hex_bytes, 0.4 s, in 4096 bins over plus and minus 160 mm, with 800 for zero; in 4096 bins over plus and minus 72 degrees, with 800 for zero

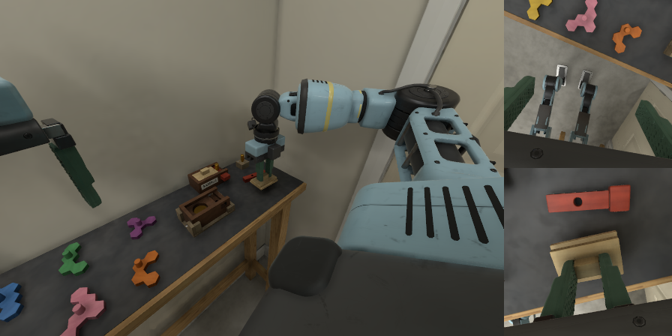R 38 340 474, 0 100 1, 76 0 65, 25. L -217 142 111, 0 100 0, 58 0 81, 110. Base. Camera 393, 0 55 83, 100 0 0

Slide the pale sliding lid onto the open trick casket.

9144547958057FA79DE22800800800800800800000800800800
